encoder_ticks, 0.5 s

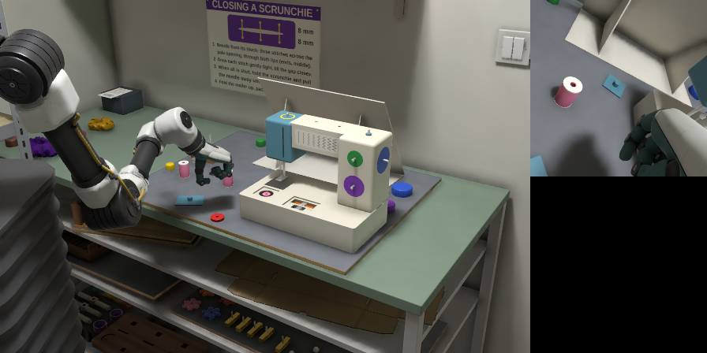R joints 14 12 87 -17 -75 51, 502 -385 884, 4 0 -100, 64 -77 2, 14, tips 18 27 106, 17 68 108, 6 43 74, -9 41 66, -21 39 59. Torso joints 431. Base. Camera -916 -668 1570, 90 10 -42, 9 -100 -2
2212,2180,3039,1854,1193,2629,14,18,27,106,17,68,108,6,43,74,-9,41,66,-21,39,59,431,0,0,2048

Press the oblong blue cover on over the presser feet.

2244,2095,3012,1893,1263,2393,14,17,27,106,18,68,107,6,43,74,-9,41,65,-21,39,59,431,0,0,2048
